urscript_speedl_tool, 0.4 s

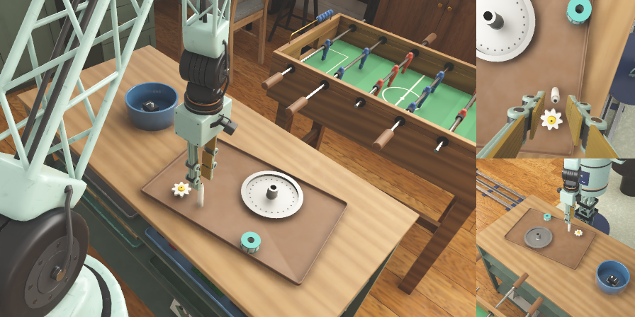R -31 806 767, 0 100 0, -57 0 -82, 39. Camera 932, 6 69 72, 100 -8 0

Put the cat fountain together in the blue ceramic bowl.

speedl(in_tool([0.000, -0.001, 0.104, 0.00, 0.00, 0.00]), a=5)
rq_move(198)
